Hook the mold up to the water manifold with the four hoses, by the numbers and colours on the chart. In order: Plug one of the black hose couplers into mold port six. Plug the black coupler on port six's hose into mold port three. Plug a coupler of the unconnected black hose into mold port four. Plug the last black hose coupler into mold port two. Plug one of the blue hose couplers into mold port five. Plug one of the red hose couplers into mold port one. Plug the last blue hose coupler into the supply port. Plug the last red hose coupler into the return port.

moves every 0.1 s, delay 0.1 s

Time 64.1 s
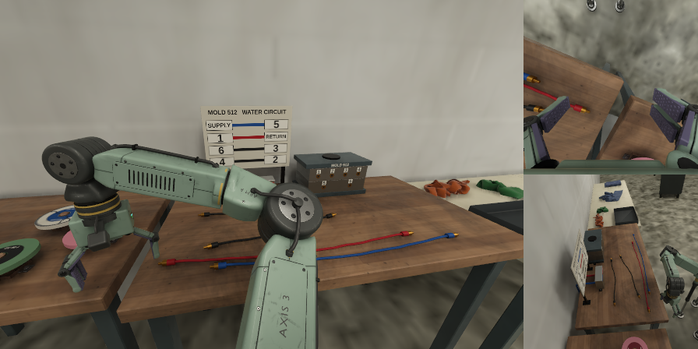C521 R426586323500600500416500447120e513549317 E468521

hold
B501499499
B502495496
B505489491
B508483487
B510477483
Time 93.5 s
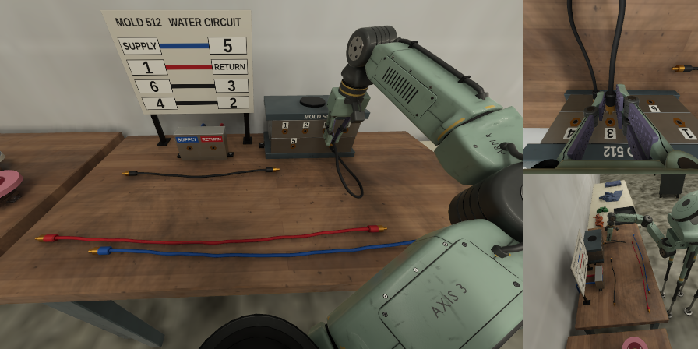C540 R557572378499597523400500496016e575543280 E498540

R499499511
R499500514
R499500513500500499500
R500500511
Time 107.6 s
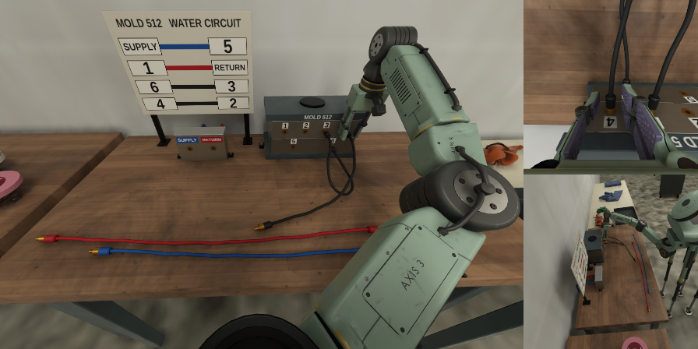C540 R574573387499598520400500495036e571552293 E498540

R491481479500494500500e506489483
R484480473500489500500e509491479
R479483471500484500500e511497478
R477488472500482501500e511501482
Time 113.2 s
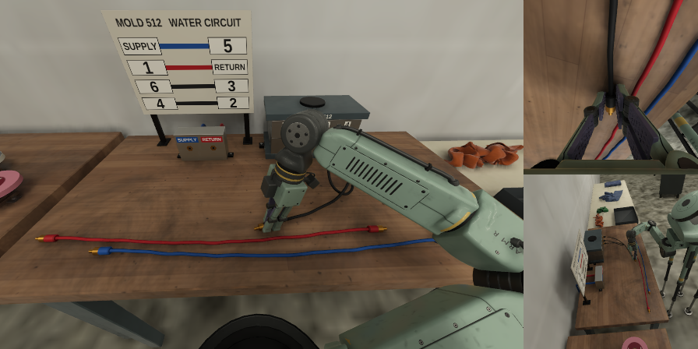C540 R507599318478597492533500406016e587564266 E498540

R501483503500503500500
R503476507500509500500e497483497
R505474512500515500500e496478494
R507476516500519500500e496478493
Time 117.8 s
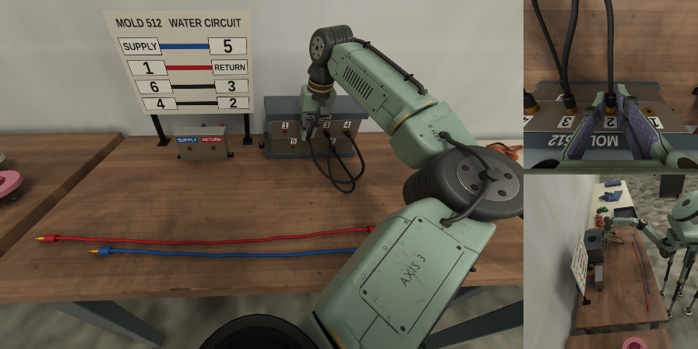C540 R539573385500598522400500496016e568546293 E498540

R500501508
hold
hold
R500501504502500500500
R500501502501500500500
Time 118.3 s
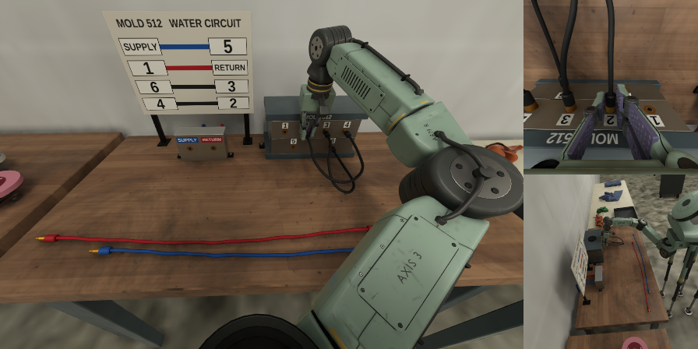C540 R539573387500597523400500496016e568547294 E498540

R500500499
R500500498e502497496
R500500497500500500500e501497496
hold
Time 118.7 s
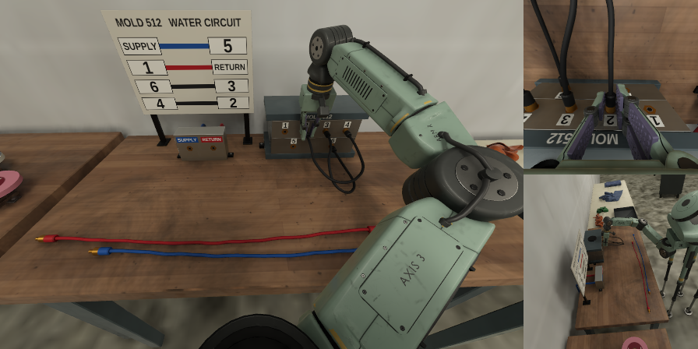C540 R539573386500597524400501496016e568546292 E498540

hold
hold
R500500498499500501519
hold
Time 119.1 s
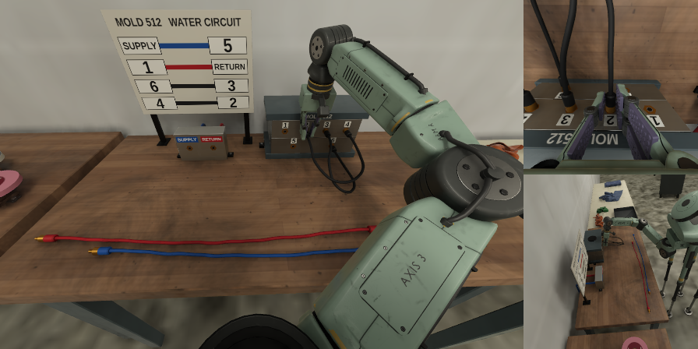C540 R539572386500597524400501496017e568545292 E498540

R500500499499500500500
hold
R500500500
hold
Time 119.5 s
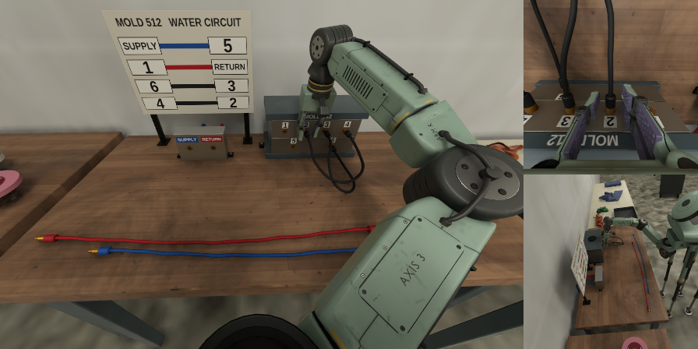C540 R539573386499597522400500496036e568546292 E498540

R500499499
R501493494
R504486487500501500500
R512480475500506500500
R519479466500511500500e512486469
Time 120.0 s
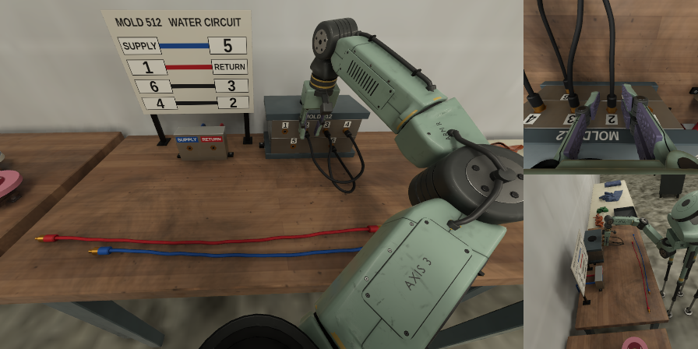C540 R541569382500597523400500497036e569544291 E498540

R524482464500516500500
R526488464500519500500
R527494467500519500500
R527498468500519500500e513502471
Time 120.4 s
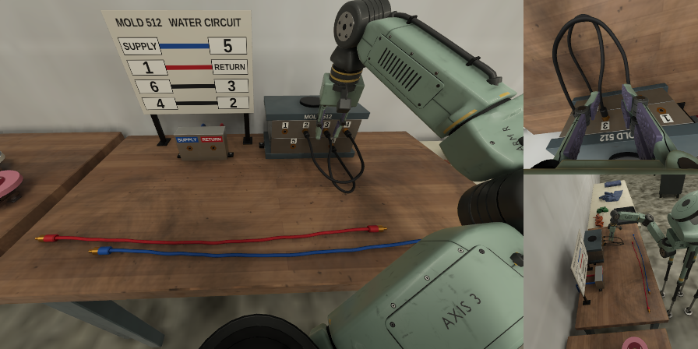C540 R550562367505597523402500521036e574540277 E498540

R526500470499520500500e513508476
R526503470499520500500
R525504472500519500500
R526505472500520500500e509506476
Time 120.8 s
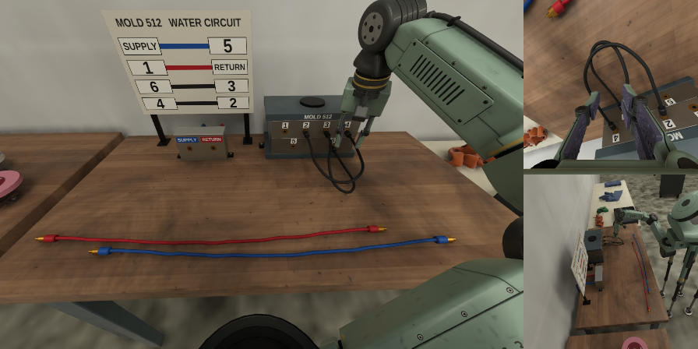C540 R561563355511597521412500547036e580542266 E498540

R525505473500520500500
R525506474499520500500
R525507473499519500500
R524507474500519500500
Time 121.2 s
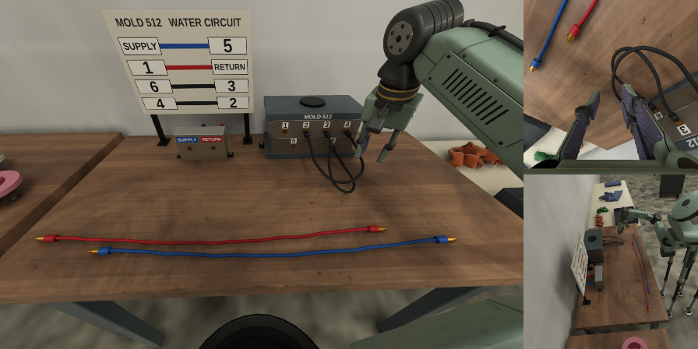C540 R572565343517597517429500570036e583544255 E498540

R524508474500519500500e502500474
R525508473500520500500
R525509472500520500500
R525509473500519500500
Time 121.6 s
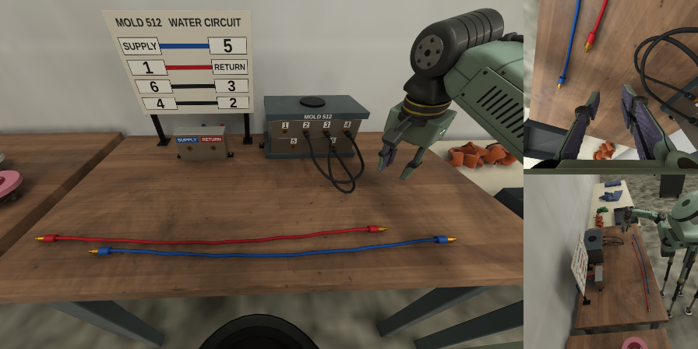C540 R582568332521597512450500587036e584545244 E498540

R526509473499519500500
R526509472499519500500e498500476
R528510470500520500500
R529511468500520500500
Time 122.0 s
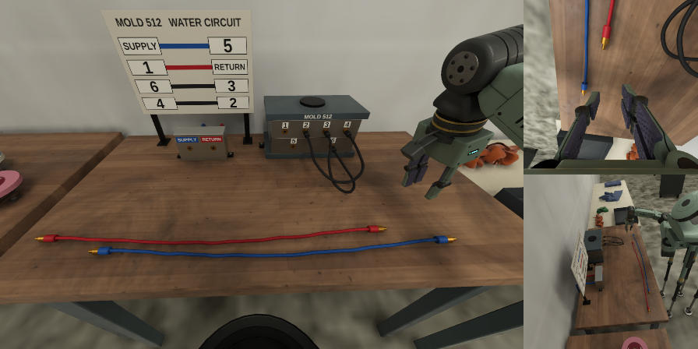C540 R593572321523597506476500597036e584546235 E498540

R529511469500518500500
R527510471499516499500
R521508478499511499500e497501484
R513506486500505500500
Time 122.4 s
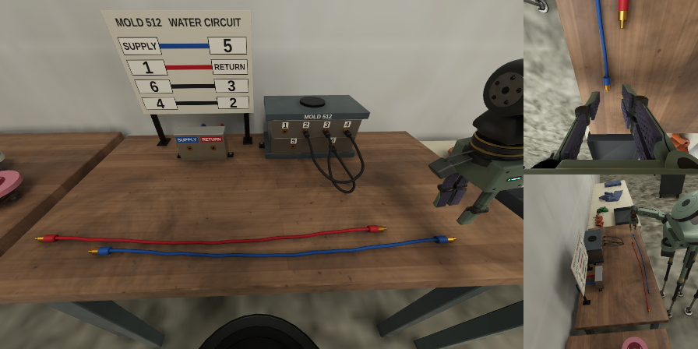C540 R604577308524597500501500600036e584548225 E498540

R506503494500501500500
R502502498
hold
hold
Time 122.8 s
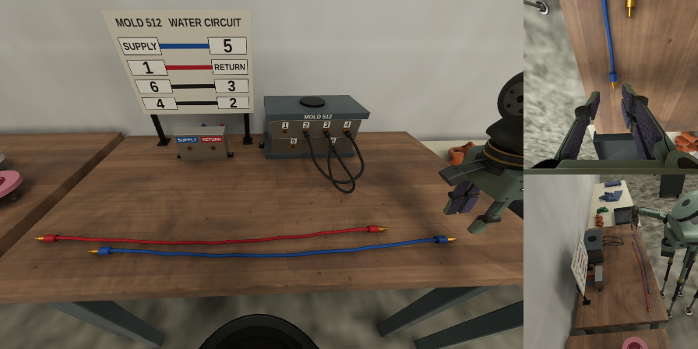C540 R607578306524597499503500600036e583549222 E498540

R500510502500499500500
R500521503500497500500
R499532504500495500500e503512494
R499536503500495500500e499504490
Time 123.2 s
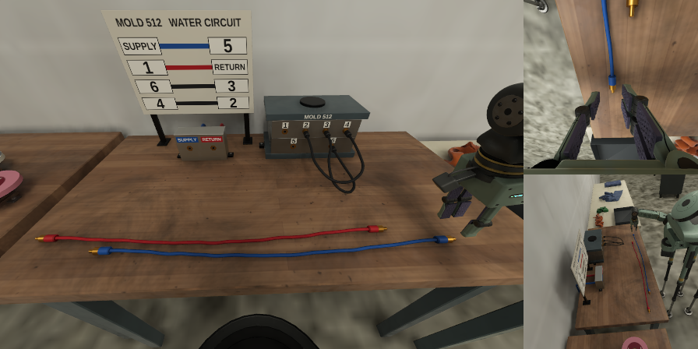C540 R607584307524597500500500600036e584551221 E498540

R500536501500496501500e498502490
R500531500
R500520500
R500511500
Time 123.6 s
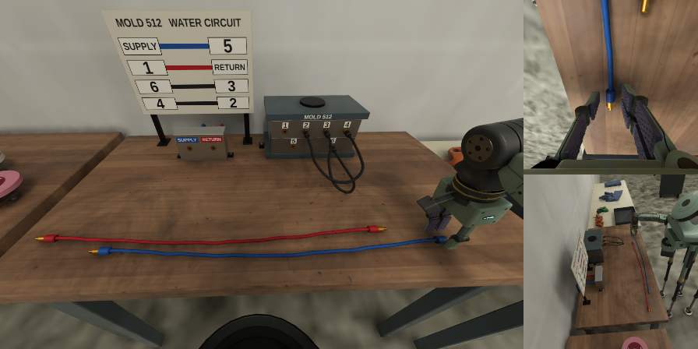C540 R606597307523597501496500600036e584554218 E498540

R500504500
R500502500
hold
R500501500500500500464
hold
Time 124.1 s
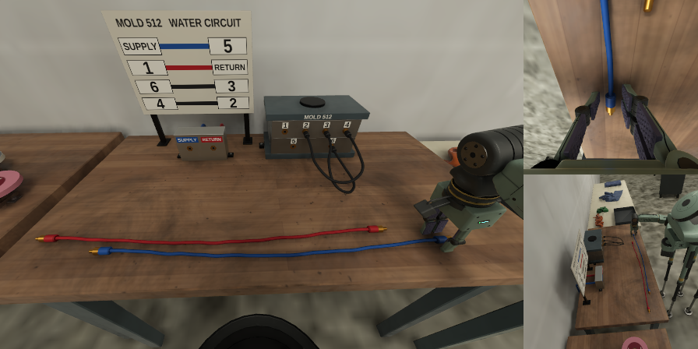C540 R606599307524597501496500600036e585555218 E498540

hold
hold
hold
hold
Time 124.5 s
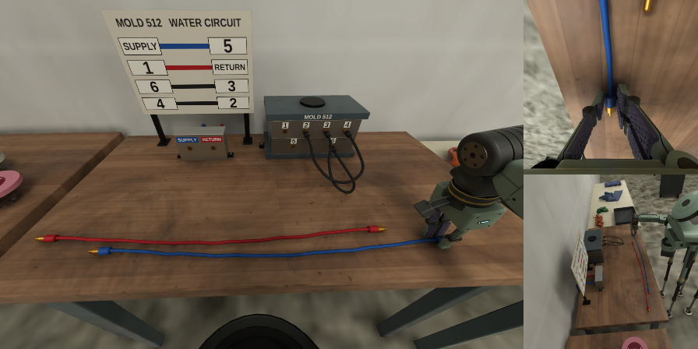C540 R606599307524597501496500600017e585556218 E498540

hold
hold
hold
hold
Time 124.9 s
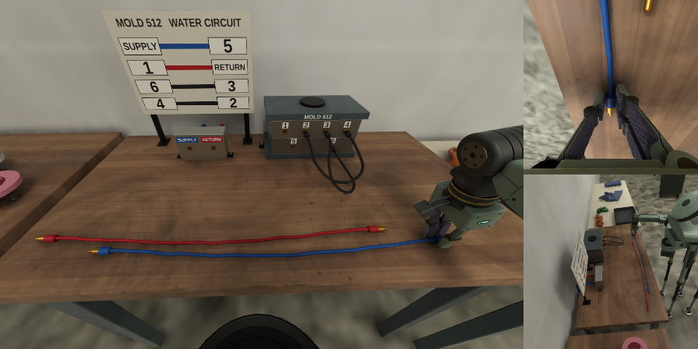C540 R606599307524597501496500600016e585556218 E498540

R498492501500499500500
R493482502500498500500
R478474508499492499500
R464472515497486499500e498482515
R457473521496481500500e499482522
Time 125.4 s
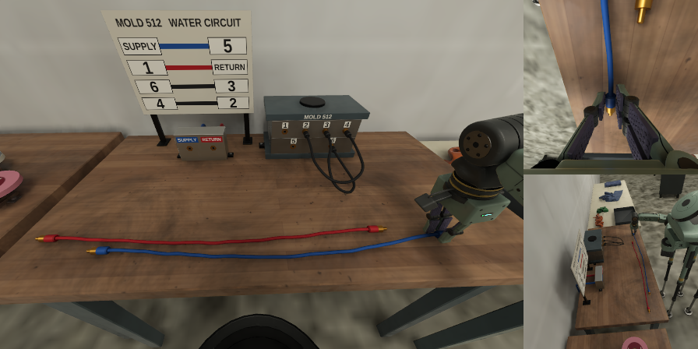C540 R603593309524597502491500600016e584553219 E498540

R457476523496480500500e499483525
R458479524497480500500e499486527
R460481524497481499500e502493531
R461481525497480499500
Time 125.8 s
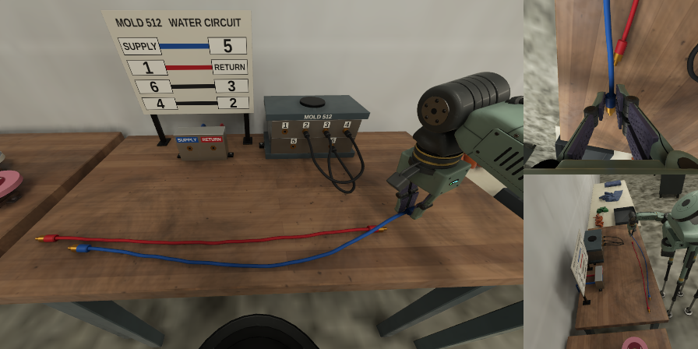C540 R585583317524597503465506593016e583546229 E498540

R463483525497480499500
R465483525497480499500e500497537
R466484525497481498500e499499538
R466485526497480498500e497500540
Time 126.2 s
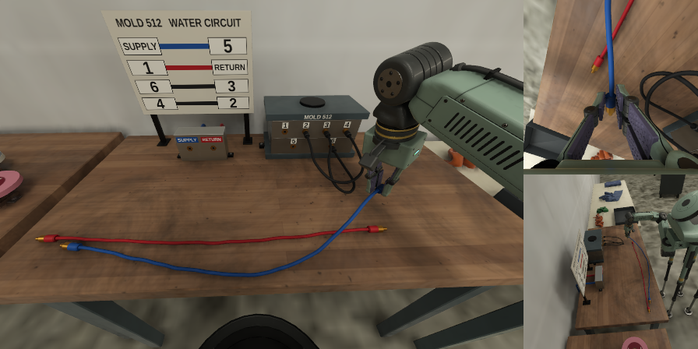C540 R570576328525597506440511579016e584544243 E498540

R465485526498480498500e495499539
R465485527498480498500e493499541
R466487527498481497500
R465488529498480497500e485487533
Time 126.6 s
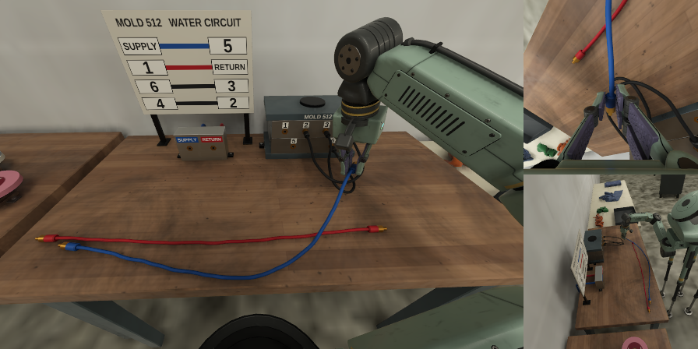C540 R556569338526596510421515559016e582543260 E498540

R466490530499480497500e482485530
R465492532499480497500e482489532
R465495534499480497500e482495535
R465501537499480497500e481498536
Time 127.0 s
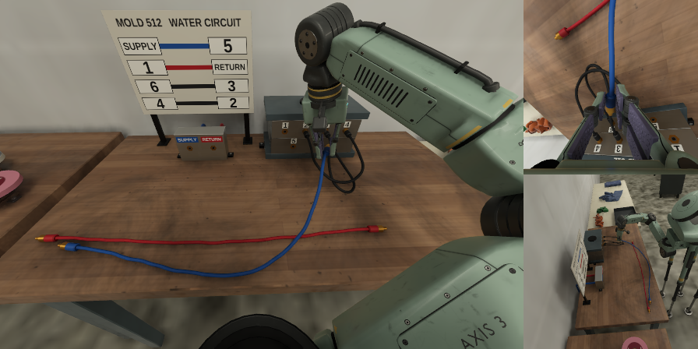C540 R541565351527595514408521534016e575538274 E498540

R468510539500480497500e482503535
R476524538500481497500e489511529
R486536535501483497500e497519522
R498543527501488498500e504523514
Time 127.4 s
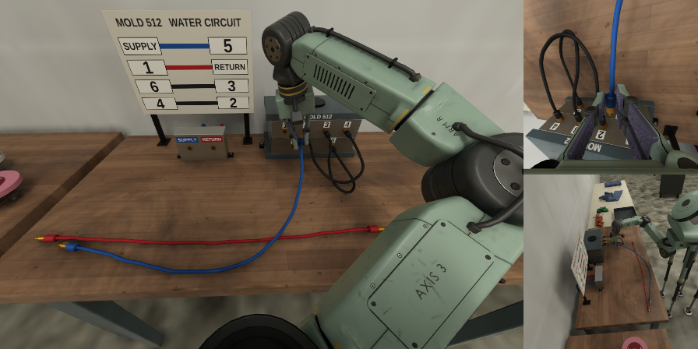C540 R528569366526594520403525507016e568539288 E498540

R506544519e508524507
R509535511e508518502
R507522506
R503509503
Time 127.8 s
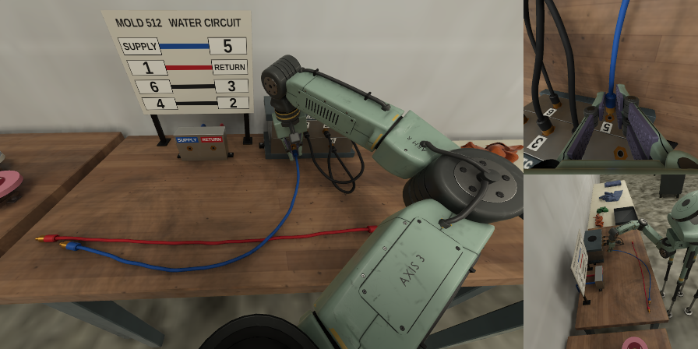C540 R529586375526594523404527497016e569548292 E498540

hold
R501500500
hold
hold
hold
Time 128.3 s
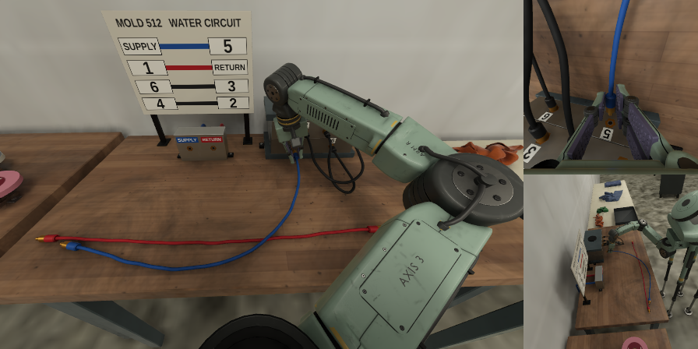C540 R530588376525594524404527497016e570549293 E498540

R500500505
R500500511
R500501513
R500500512
R499499510
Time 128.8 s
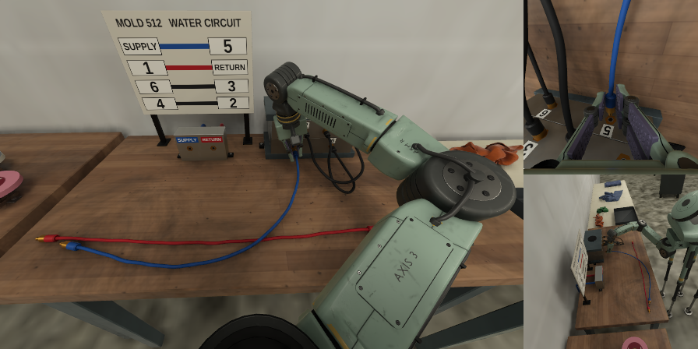C540 R530588379525594523404527497016e568550295 E498540

R499499509
R500500508
R500500507
R500500508
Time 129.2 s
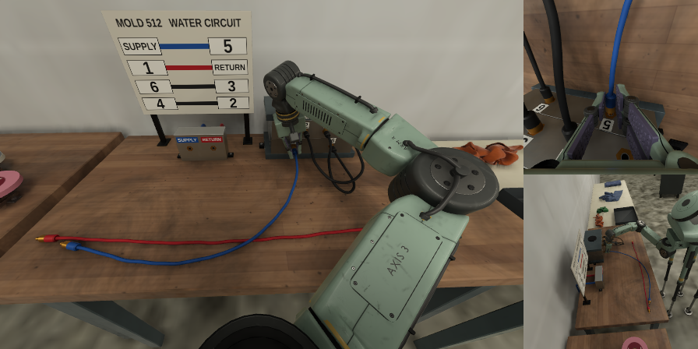C540 R530588383525594523404527497016e566550298 E498540

R500500509
R500501509501499500500
R500501510502499500500
R500501509
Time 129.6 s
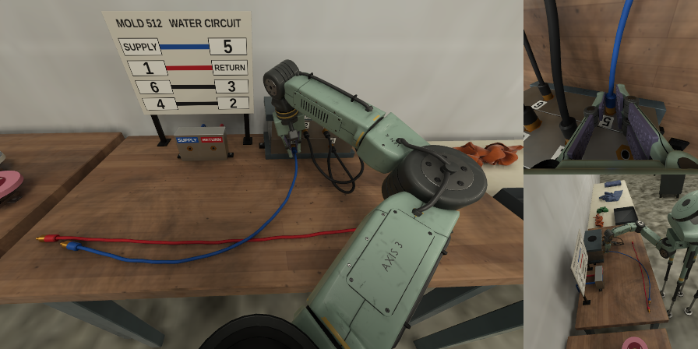C540 R530588385525594523404527497016e565550300 E498540

hold
R500501507503500500500
hold
hold
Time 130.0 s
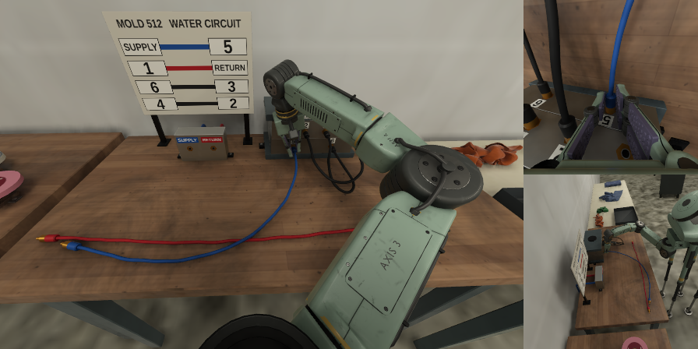C540 R530588386525594523404527496016e565551300 E498540

R500501504502500500500e500497498
R500500502
R500500500501500500500
R500500498
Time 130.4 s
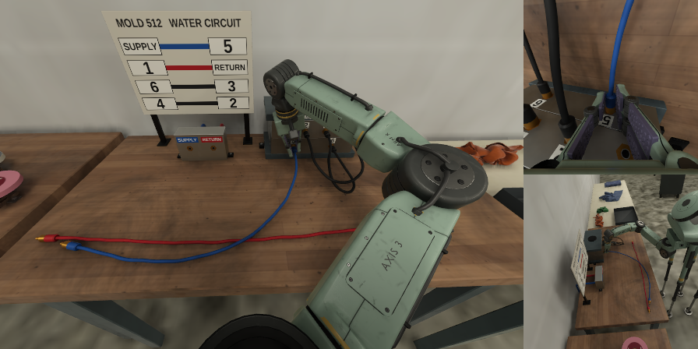C540 R530588386525594523404527496016e565550299 E498540

hold
R500500498
hold
hold
R500500498499501500514
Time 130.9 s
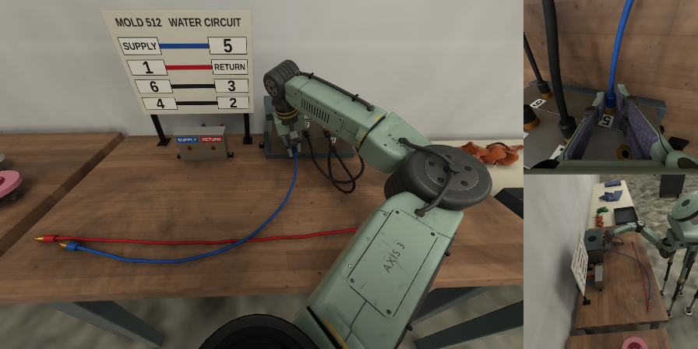C540 R530588385525594524404527496016e565550298 E498540

hold
hold
hold
hold
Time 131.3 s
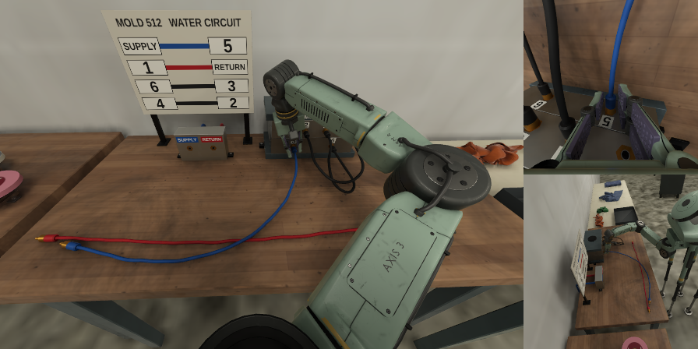C540 R530588385525594523404527497028e565550299 E498540

hold
R499495498500500500506
R497488494
R496477488500503501500
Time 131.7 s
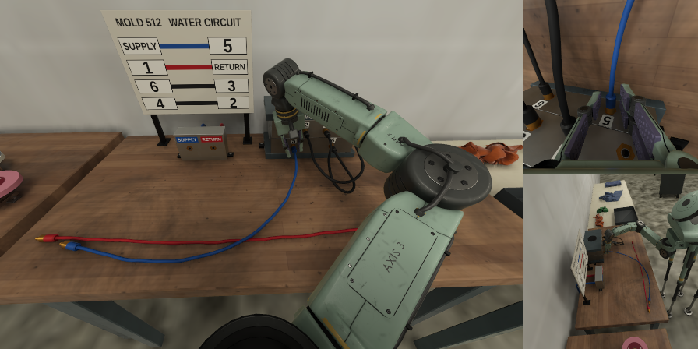C540 R529586384525594523404527497032e565549299 E498540

R496467481500508502500e496481493
R498463478500514502500e496478490
R500466476500517502500e496479489
R504471474500519503500
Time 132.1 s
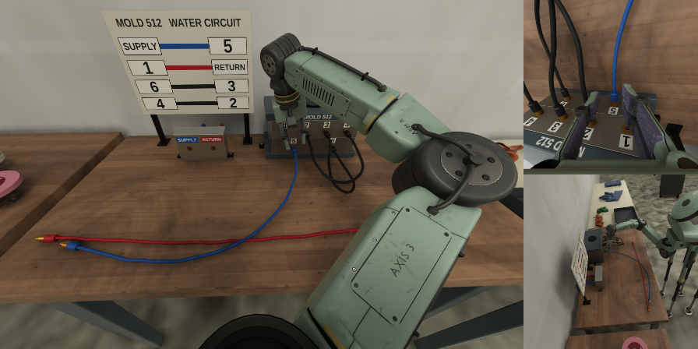C540 R528573377526594520404525510036e564543296 E498540

R509477472501520503500
R512483471501520503500
R514489471501519503500
R515494471501519503500e511493477
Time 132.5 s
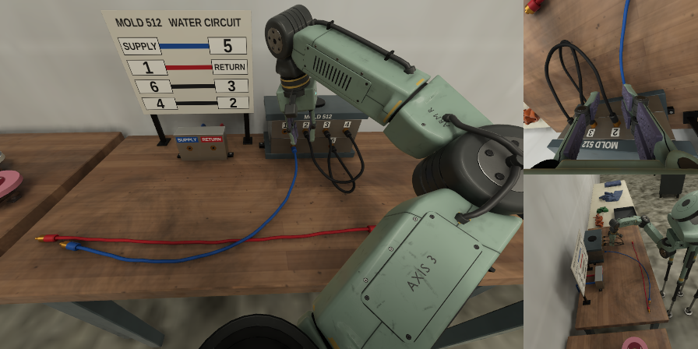C540 R532564365527595514409520537036e566537289 E498540

R516497471501520503500
R516500471501520503500
R517504471501519503500
R518506473502519502500e515507478
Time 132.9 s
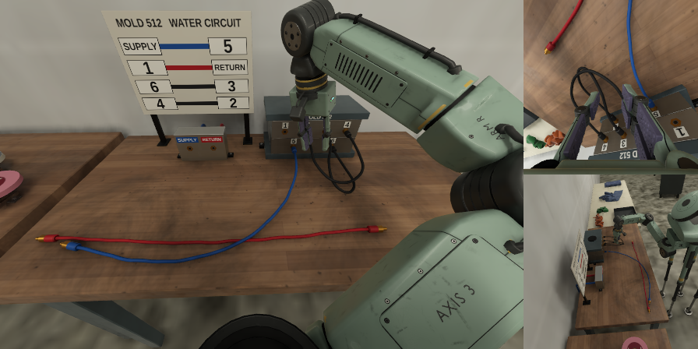C540 R538564353526596509422515561036e571536279 E498540

R518506473502520502500e515511480
R518508474502520502500e515513480
R518509475502519502500e513510478
R519510474502519502500
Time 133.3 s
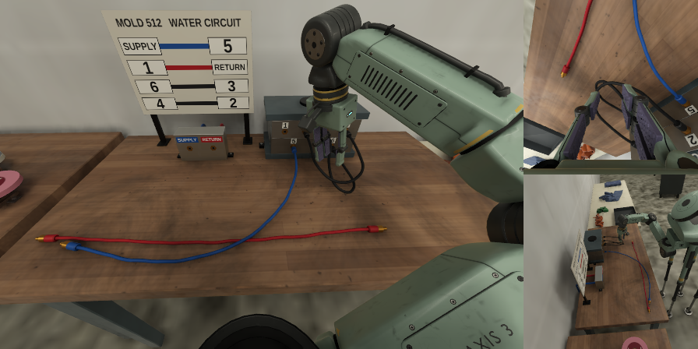C540 R546567342525597506441510580036e577540270 E498540

R519510473502519501500
R519511474502519501500
R519511475503519501500
R521511474503520501500e507505466
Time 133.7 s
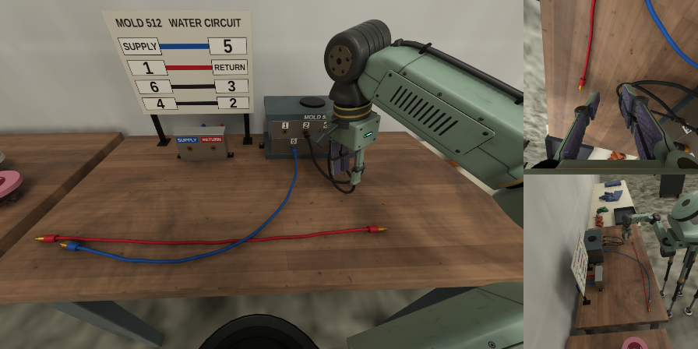C540 R554571331525597503466506594036e582543258 E498540

R523512472503520501500e503499460
R524512472502518500500e501499460
R524510472502517500500e501503464
R521508477502513500500e501505469
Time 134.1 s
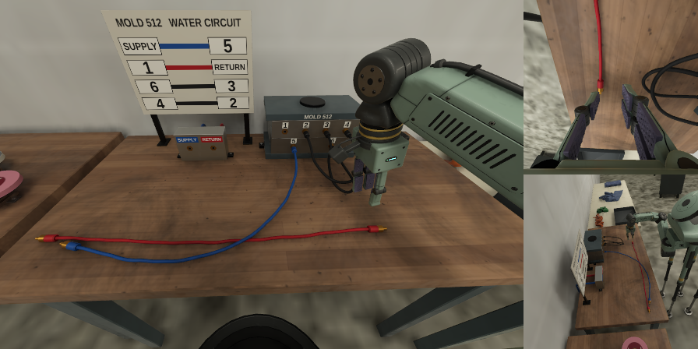C540 R563576320524597500492502600036e584544243 E498540

R516505483501508500500e498500476
R509503491e497497486
Re498497494
R501500499500500500500
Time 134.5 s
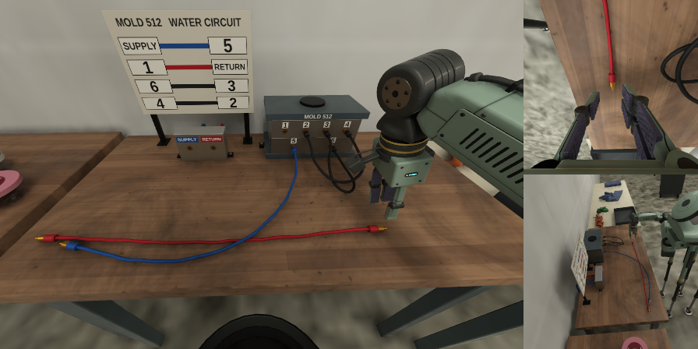C540 R569578314524597499502500600036e583544233 E498540

hold
hold
R500511501500499500500
R501522502500498500500
